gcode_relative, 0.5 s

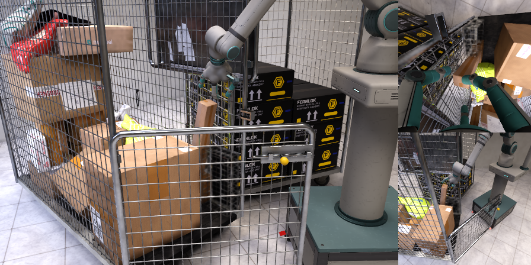R 600 -206 770, -1 -45 -89, 98 18 -11, 83, tips 0 -46 179, 2 1 174, -91 53 179. Camera 666 1256 1138, 1 -94 -35, -100 -1 -2

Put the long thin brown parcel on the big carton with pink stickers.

G91 G1 X18.1 Y-32.5 Z-34.2 A-3.2 B1.4 C1.9 S83.4
